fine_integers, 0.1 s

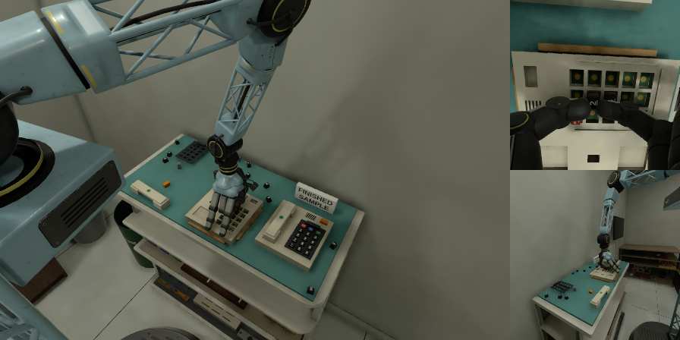R 543 -149 51, -6 -13 -99, -98 17 4, 6, tips 0 -17 158, 30 114 166, 0 12 160, -30 114 166. Base. Camera -98 -452 896, 69 25 -68, 37 -93 3
54326,-14862,5106,19352,-23024,869,568,0,-1712,15798,3034,11378,16608,0,1186,16013,-3034,11383,16605,0,0,0

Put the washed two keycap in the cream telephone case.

54316,-14849,5111,19351,-23027,866,402,0,-1712,15798,3034,11578,16508,0,1086,16014,-3034,11583,16505,-8,0,-5
